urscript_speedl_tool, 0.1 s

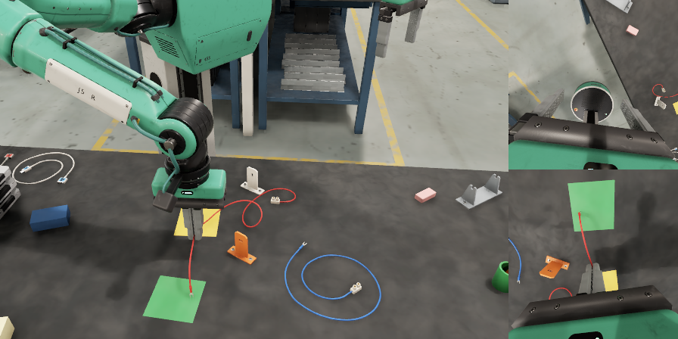R -106 526 538, -1 100 0, -100 -1 5, 1. L 302 324 896, 0 100 0, -71 0 -71, 110. Camera 572, 0 59 81, 100 1 0

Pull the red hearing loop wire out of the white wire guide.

speedl(in_tool([-0.030, -0.009, 0.087, 0.00, 0.00, 0.00]), a=5) # right
rq_move(255) # right
speedl(in_tool([0.000, 0.000, 0.000, 0.00, 0.00, 0.00]), a=5) # left
rq_move(0) # left
